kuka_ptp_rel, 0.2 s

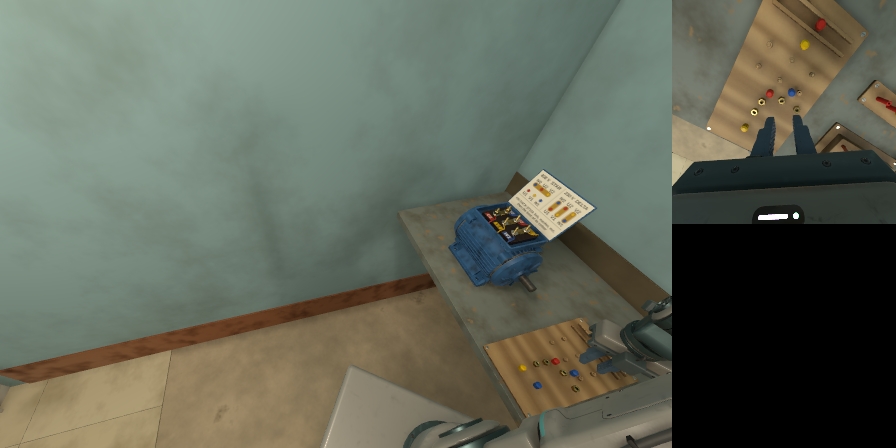R joints 51 29 11 119 -9 33 -18, 384 -288 106, 0 1 -100, -27 -96 -1, 23. Torso joints 545. Base. Camera -3 181 748, 64 26 -73, 38 -92 0

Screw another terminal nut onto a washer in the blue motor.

PTP_REL {A1 3.37, A2 4.18, A3 1.07, A4 0.91, A5 -4.02, A6 -4.56, A7 -10.08}
